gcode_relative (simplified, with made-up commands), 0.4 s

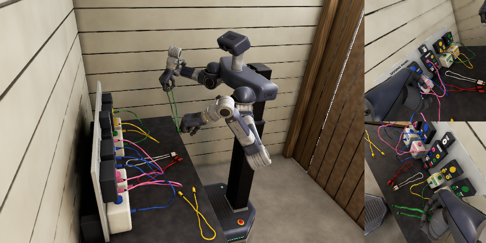R 376 -174 367, -27 -13 -95, 86 42 -30, 0, tips 18 37 107, 19 54 108, 7 45 64, -10 42 58, -22 41 52. L 406 339 387, 12 -25 -96, -88 43 -22, 12, tips 15 -28 124, 16 -66 125, 6 -44 75, -10 -40 66, -21 -39 59. Base. Camera 687 1273 1014, -23 -83 -51, -97 25 2

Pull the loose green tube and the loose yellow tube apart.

T1 G91 G1 X-0.2 Y-1.2 Z-0.1 A0.0 B0.0 C0.0 S0.1
T2 G91 G1 X-0.2 Y-1.3 Z0.4 A0.0 B0.0 C0.0 S12.3
M100 (base) 15.5 -94.1 0.0
